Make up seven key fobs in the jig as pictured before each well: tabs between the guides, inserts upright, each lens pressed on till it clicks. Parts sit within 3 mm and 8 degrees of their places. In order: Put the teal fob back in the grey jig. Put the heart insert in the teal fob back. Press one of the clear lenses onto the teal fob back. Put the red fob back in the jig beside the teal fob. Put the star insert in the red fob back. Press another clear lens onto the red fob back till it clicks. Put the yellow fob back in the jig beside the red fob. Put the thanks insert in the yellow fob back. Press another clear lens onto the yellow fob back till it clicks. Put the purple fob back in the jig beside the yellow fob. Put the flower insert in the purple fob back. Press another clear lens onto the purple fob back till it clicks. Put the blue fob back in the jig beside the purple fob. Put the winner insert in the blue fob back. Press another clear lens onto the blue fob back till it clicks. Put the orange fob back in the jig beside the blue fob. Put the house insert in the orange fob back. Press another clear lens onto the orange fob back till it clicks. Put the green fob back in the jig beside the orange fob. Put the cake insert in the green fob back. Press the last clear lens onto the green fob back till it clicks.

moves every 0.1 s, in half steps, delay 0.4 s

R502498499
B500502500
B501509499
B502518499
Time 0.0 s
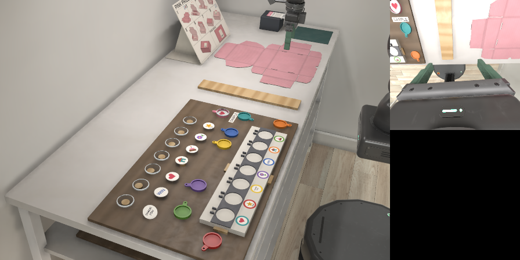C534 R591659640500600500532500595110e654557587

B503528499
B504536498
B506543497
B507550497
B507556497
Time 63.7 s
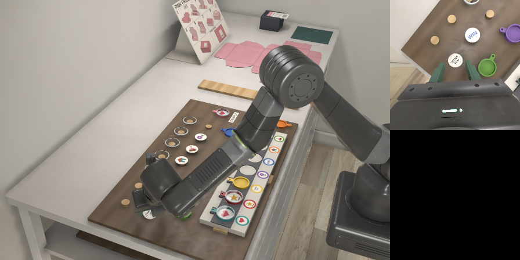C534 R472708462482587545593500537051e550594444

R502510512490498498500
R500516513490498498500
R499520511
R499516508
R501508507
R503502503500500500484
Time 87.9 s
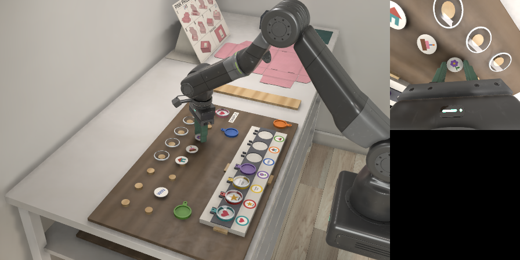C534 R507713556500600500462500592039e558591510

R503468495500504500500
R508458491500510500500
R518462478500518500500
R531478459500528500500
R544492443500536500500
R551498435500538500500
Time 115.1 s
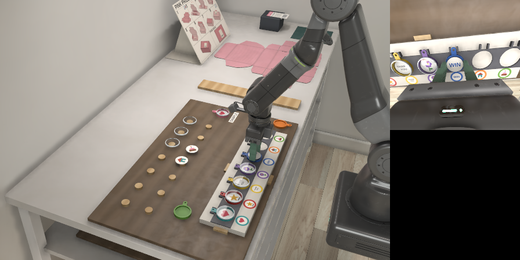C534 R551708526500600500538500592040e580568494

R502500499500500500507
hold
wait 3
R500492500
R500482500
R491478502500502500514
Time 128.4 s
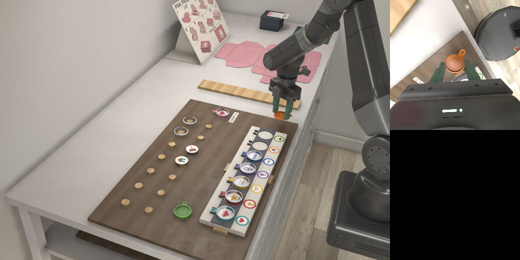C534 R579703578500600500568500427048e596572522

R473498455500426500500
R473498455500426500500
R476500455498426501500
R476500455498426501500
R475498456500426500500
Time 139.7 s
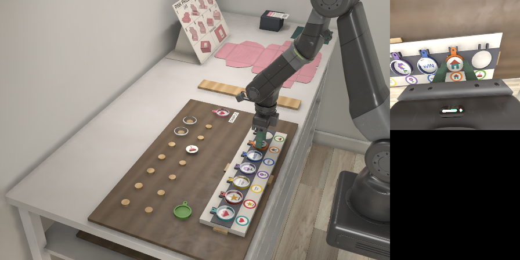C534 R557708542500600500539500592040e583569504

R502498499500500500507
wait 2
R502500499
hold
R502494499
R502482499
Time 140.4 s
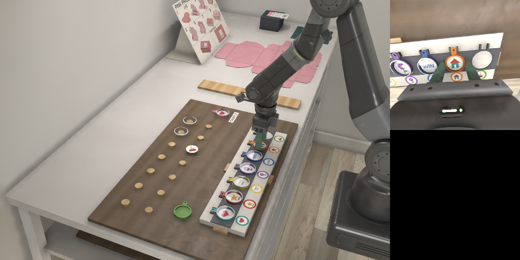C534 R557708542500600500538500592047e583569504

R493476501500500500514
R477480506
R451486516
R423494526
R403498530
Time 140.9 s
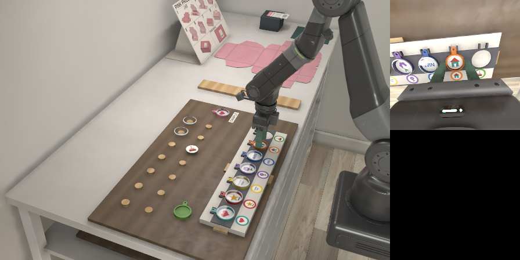C534 R557706542500600500539500592047e584568503

R399500531
R399498531
R400498533
R399500534
R397502532
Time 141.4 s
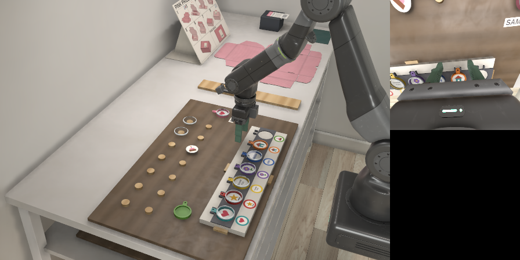C534 R536704549501600500539500592061e575574505

R399504531
R402510531
R412512528
R428512523
R451508516
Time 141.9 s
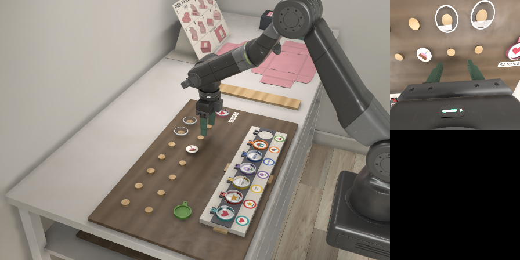C534 R508704558501600500538500592061e561587509

R475504507
R490500503
hold
hold
hold
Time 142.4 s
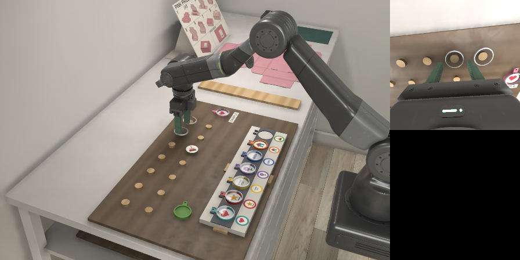C534 R490707563501600500539500592061e551600512

R502502499
R502508499
R502514499
R502514499
R502510499
R502506499
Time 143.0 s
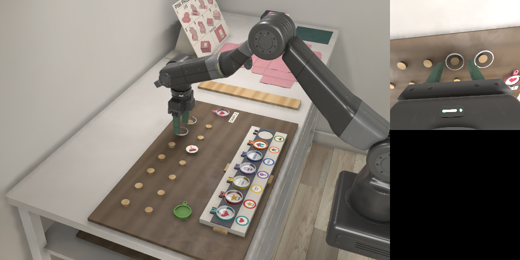C534 R490708563500600500539500592061e551601513

R502504499500500500477
hold
hold
hold
hold
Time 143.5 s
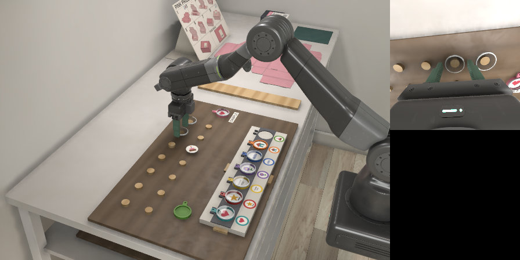C534 R490711563500600500539500592061e550602513

hold
R502492499
R502480499
R507468496
R521458494
R545462486
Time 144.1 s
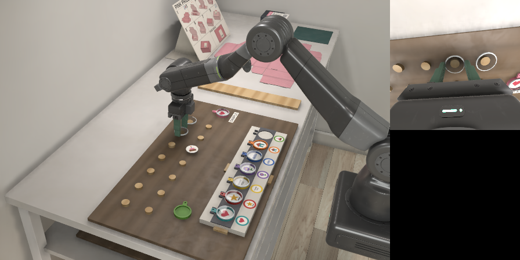C534 R490711563500600500539500592048e550602513

R577478474
R597492467
R603496465
R605498464
R606500465
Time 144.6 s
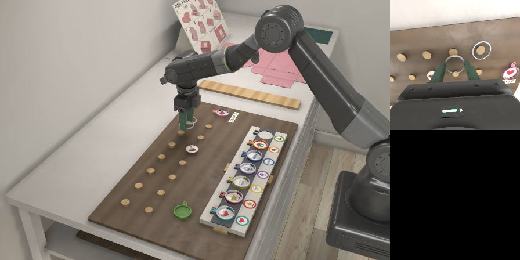C534 R499703560500600500538500592048e557591510

R606500465
R606500465
R605500464
R603504465
R593506468500500500500
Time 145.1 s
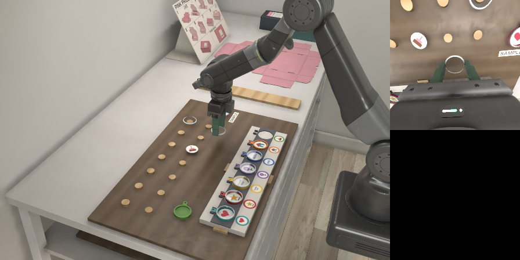C534 R528703552500600500538500592048e572577506

R578506475
R554504481
R530502489
R512500496
hold
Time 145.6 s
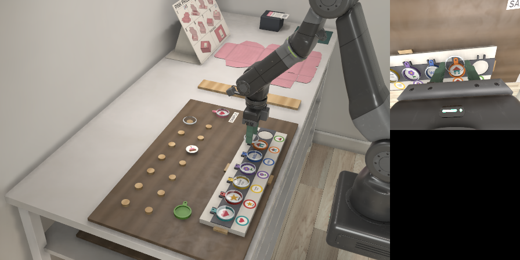C534 R552704544500600500538500592048e582569503

R502498499
R502498499
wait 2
R502504499
R502508499
R500510500
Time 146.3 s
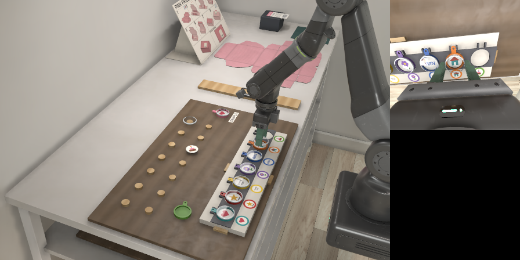C534 R558705542500600500538500592048e586567502

R499510498
R500508497
R502506499
R502508499
R502510499
R502514499
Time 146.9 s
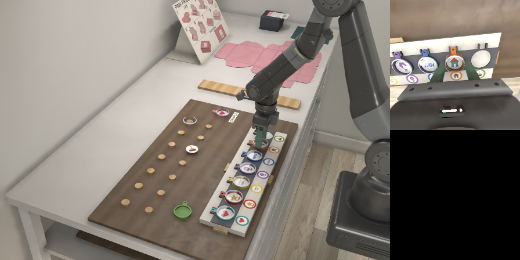C534 R557707542500600500538500592048e584569503

R502518499
hold
R502518499
hold
hold
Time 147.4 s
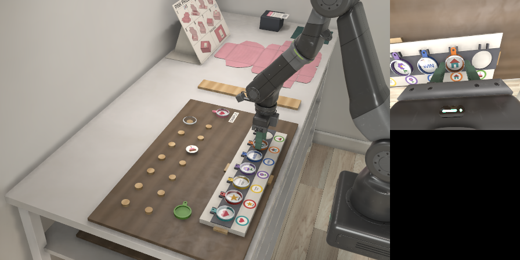C534 R557708542500600500538500592048e583569504

R502510499
R502502499499500498510
R502500499500500500508
R502500499500500500500
hold
R502498499
R502490499
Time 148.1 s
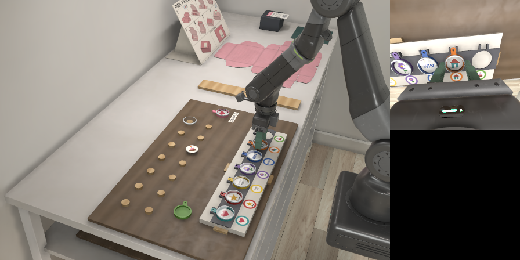C534 R557708542500600500538500592057e584569504

R502482499
R502486499
hold
hold
R500500497500500500464
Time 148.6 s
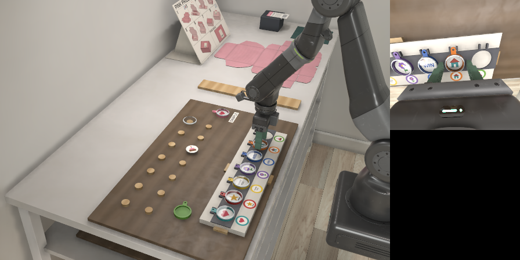C534 R557706542500600500538500592056e585568503

hold
hold
hold
hold
hold
R502502499
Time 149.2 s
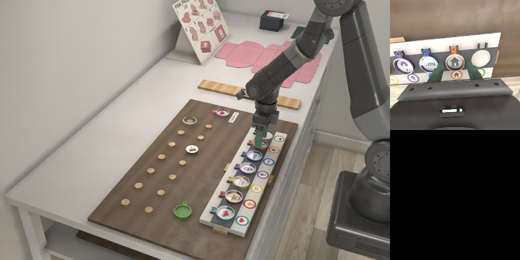C534 R557706542500600500538500592039e585568503

R502506499
R502510499
R502514499
R502518499
R502524499
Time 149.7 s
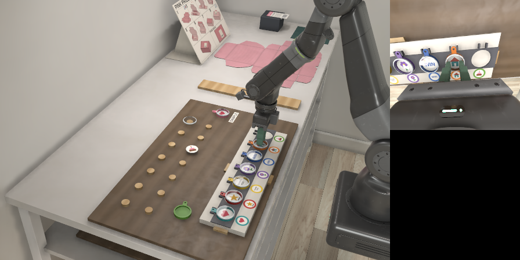C534 R557706542500600500538500592020e585568503

R502526499
R502526499
hold
hold
R502514499500500500540
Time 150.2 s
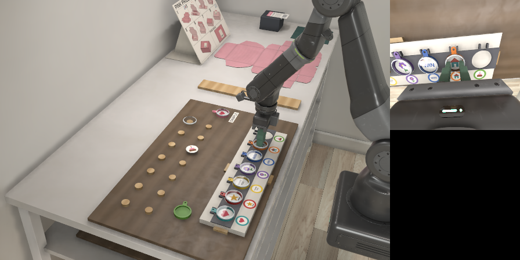C534 R557707542500600500538500592020e584569504

R500500497500502500540
R490486488500508500540
R476476471500516500540
R456478446500524500530
R439490426500532500500
R429498416500536500500
R426500413500536500500
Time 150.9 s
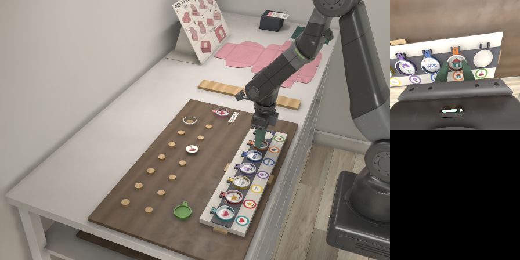C534 R556706540500600500542500591043e584568502

R428500412498536501500
R429500413498536501500
R429498413498538501500
R426498413498538501500
R428500415498536501500
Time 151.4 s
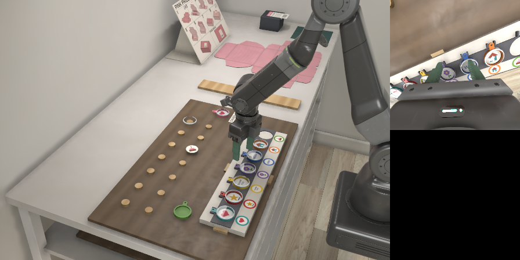C534 R536704517500600500570499571062e578568487

R428502415500536500500
R429504413500536500500
R429508413498536501500
R429510416498536501500
R431512419500536503500
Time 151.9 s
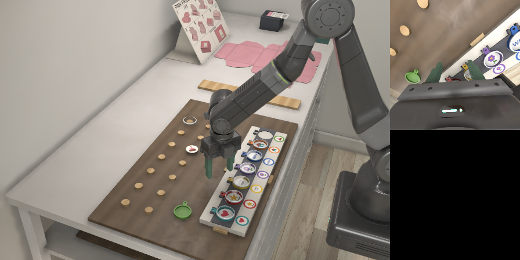C534 R519704496500600500589500546062e571570477

R443510430500536503500
R456506446498532501500
R473504467498522501500
R487502485498512501500
R496498495
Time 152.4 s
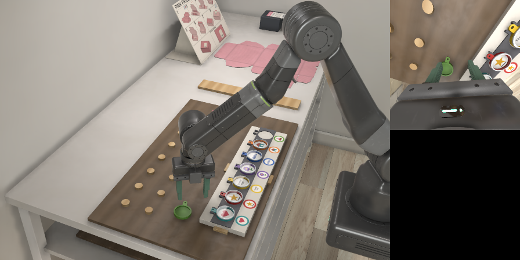C534 R500707473500600501599500514062e561578464

hold
hold
hold
hold
hold
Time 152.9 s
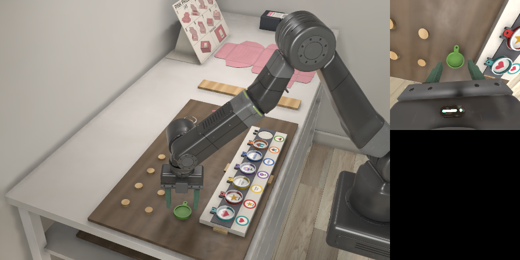C534 R494708466500600500600500499062e558581459

R504498505
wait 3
R503504500
R503514500
R503522500
R503524500
R503518500
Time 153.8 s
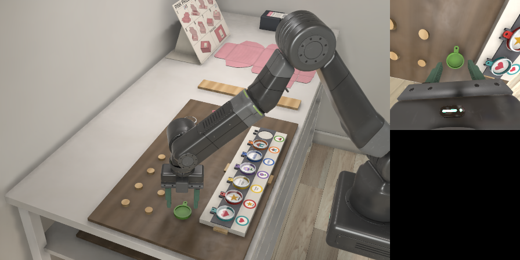C534 R494708466500600500600500499062e557582460

R504510502
R501504502500500500482
R501500502
hold
hold
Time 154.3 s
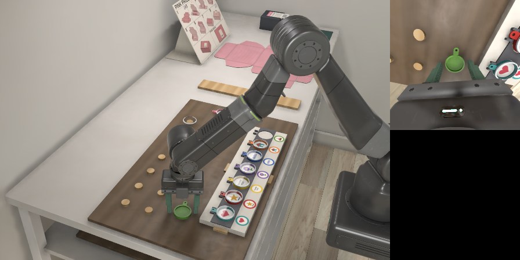C534 R494713466500600500600500499062e555584459

hold
hold
R503492500500500500495
R503482500
R504466505500498500500
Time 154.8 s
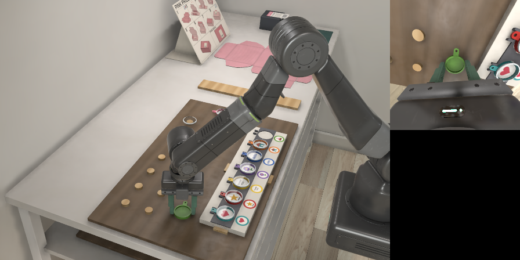C534 R494714466500600500600500499048e554584459

R509450511500494500500
R524450529500486500500
R544468554500476500500
R558486574500468500500
R566494583500466500500
R568498586500466500500
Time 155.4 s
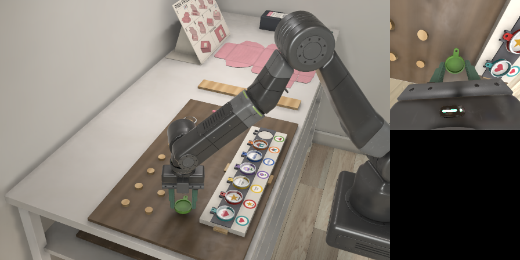C534 R495705468500600500600500503048e560579461

R571500587502466499500
R571498587502466499500
R568498586500464500500
R568498586500464500500
R570500585503466500500
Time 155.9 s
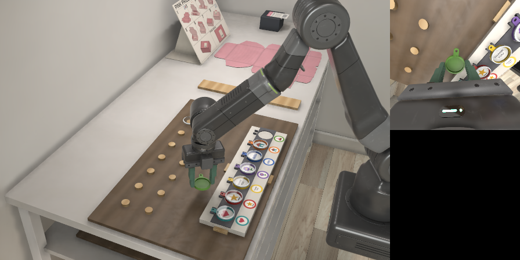C534 R511703489500600499595500532048e569572473

R570498585503466500500
R567498585502464499500
R567500585502464499500
R570502585500464500500
R570502585500466500500
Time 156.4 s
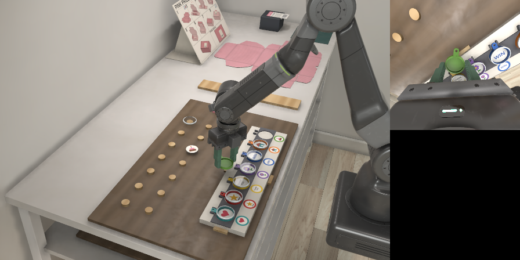C534 R530703513500600500579500561048e576568486

R568502586502466499500
R567504585502464499500
R566504583502464499500
R558502574502466499500
R549502560502468499500
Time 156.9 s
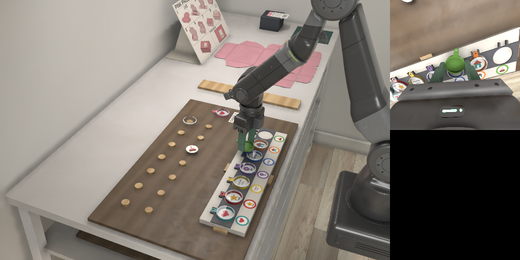C534 R546703534499600499558501582048e582568497

R534502542502474499500
R521500522500484500500
R508498506
R503498500
hold
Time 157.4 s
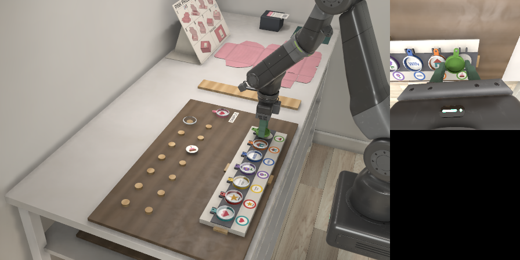C534 R562704555500600500529500596048e588569510

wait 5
R500504497
R499512498501498502500
R499518498
R500520497
R500518497
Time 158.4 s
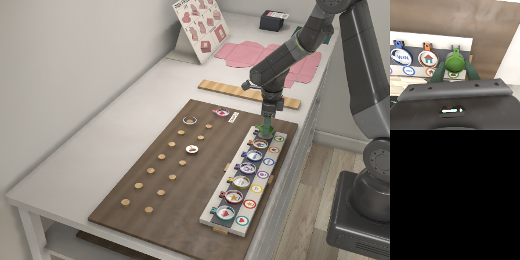C534 R564705559500600500522500598048e588570512

R502510499
R502504499
hold
hold
R500500497500500500510
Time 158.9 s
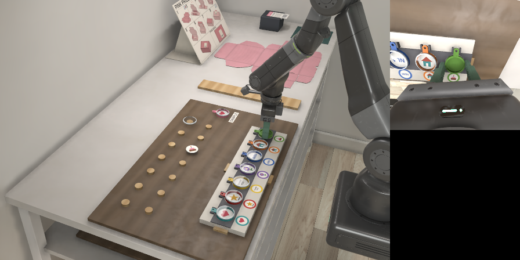C534 R564710558500600500521500598048e586572514

R500500497500500500509
hold
R502500499
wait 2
R502492499
R502482499
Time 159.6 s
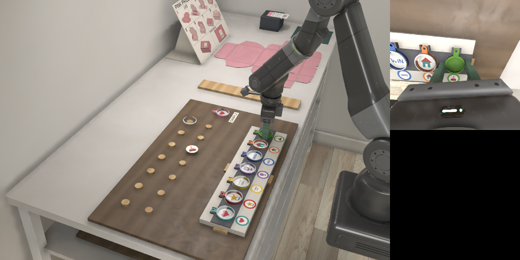C534 R564710558500600500521500598057e586572514

R495474497500504500494
R486470493500508500500
R465478485500516500500
R435488478500526500500
R410496472500534500500
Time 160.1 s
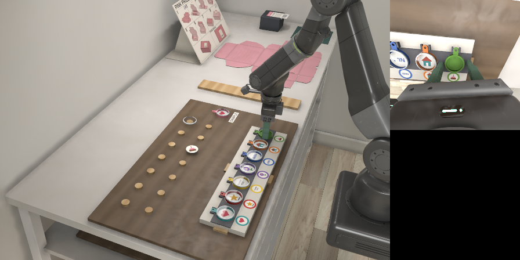C534 R563707558500600500522500598051e587571513

R401500470500536500500
R398500467500536500500
R400498466500536500500
R400500466500536500500
R399502469500536503500
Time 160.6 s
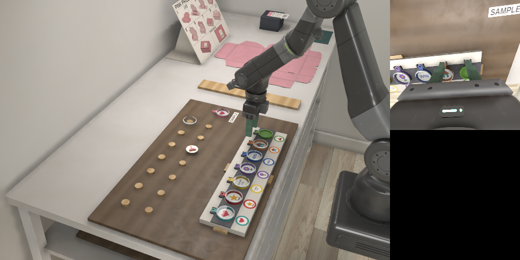C534 R545704553500600500546500589051e580572507

R401506470500536503500
R402510469500536500500
R412512471500534500500
R430512477500532503500
R452508485500526503500
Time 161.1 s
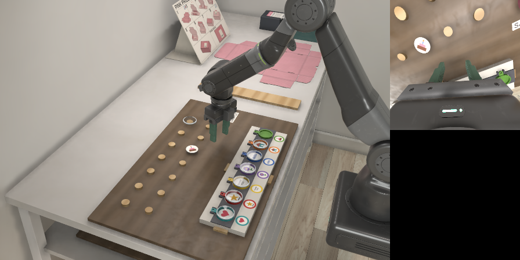C534 R517705544500600500573500569051e566579502

R474504490500516500500
R489500496500508500500
R499500498
hold
hold
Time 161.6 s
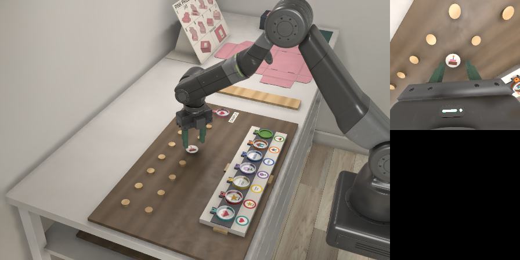C534 R500708538501600500588499548051e557587499

hold
R503502500
R504510502
R504518502
R501520502
R502514499501500502500
R502508499
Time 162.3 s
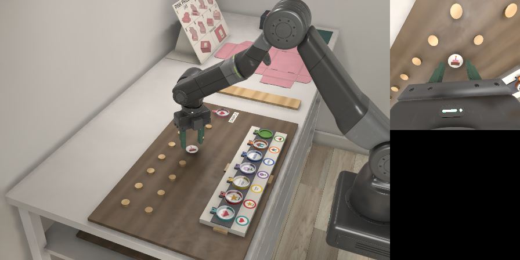C534 R500708538500600500589500547051e556587499

R502502499500500500484
hold
hold
hold
hold
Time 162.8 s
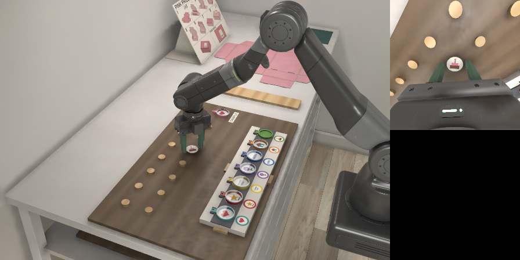C534 R500712538500600500589500547051e555589500

hold
R502494499500500500495
R502484499
R508470501500498500500
R518458503500492500500
R540462511500482500500
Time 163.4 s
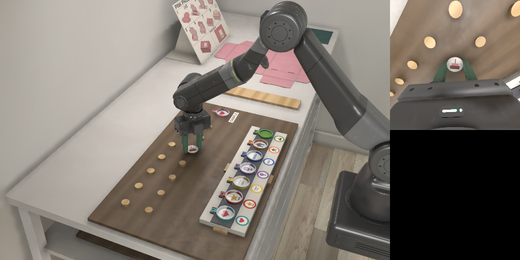C534 R500712538500600500589500547039e555589500

R570478520500472500500
R592492528500466500500
R602498530500464500500
R602498530500464500500
R604498529500466500500
